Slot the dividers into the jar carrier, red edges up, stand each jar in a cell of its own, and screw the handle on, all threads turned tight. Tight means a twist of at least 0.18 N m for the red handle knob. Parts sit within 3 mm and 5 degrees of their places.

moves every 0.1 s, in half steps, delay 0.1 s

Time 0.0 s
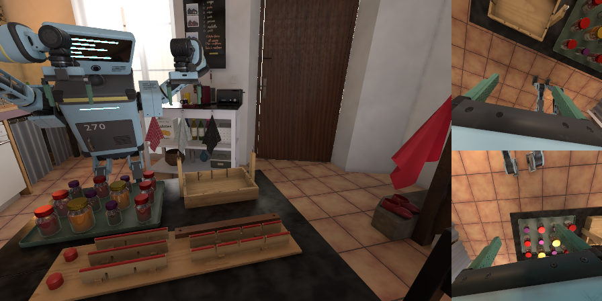C520 R358522442500600500593500538110e284486432 L457527471500600500408500462110e463484548

hold
B501501500
B502503501
B504506501
B506509502
B508511503
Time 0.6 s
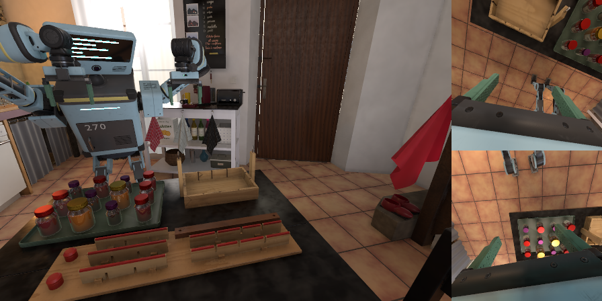C520 R359522442500600500593500538110e285486432 L459526471500600500408500461110e465484548

B510514504
B512517504
B513520504
B515523505
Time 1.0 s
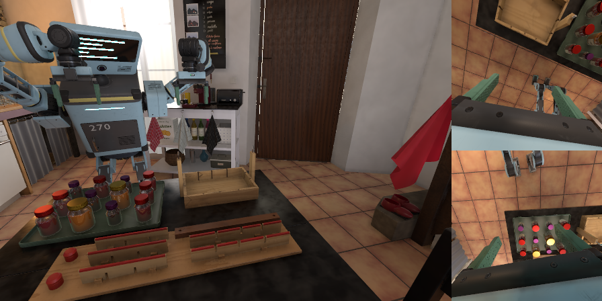C520 R367522441500600500592500539110e294486430 L466526471500600500408500460110e472484548

B516525506
B518526506
B519528506
B521530507
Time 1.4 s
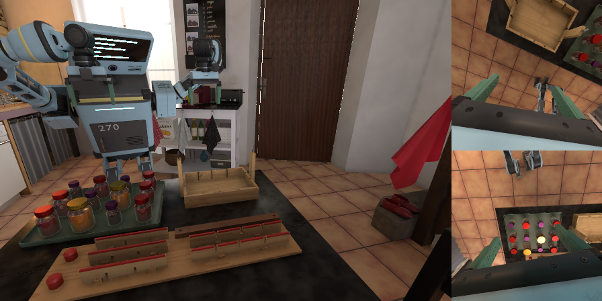C520 R382522439500600500592500540110e308486427 L481526471500600500409500459110e484484548

B522533508
B523534508
B524536508
B525537508
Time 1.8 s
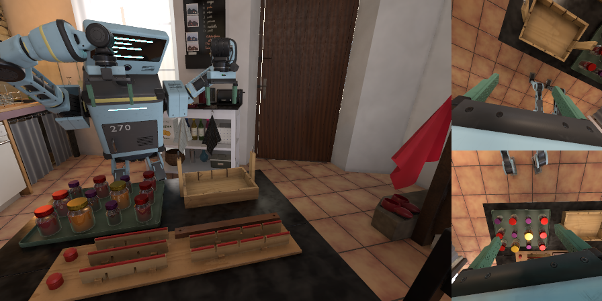C520 R401522437500600500591500542110e328486423 L499527471500600500410500457110e501484548

B525538509
B526538509
B526538509
B527540509
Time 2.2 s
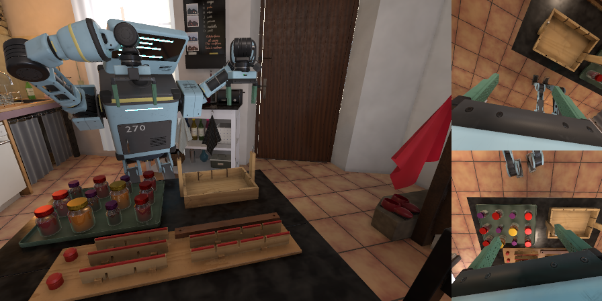C520 R423522435500600500589500545110e350486419 L520527471500600500411500454110e520484548

B527540509
B527540509
B526539509
B526539509
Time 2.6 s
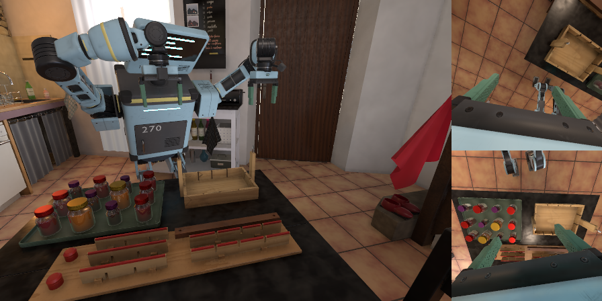C520 R447522433500600500588500547110e375486416 L543527472500600500412500452110e541484549

B526538509
B525537509
B524536508
B524535508
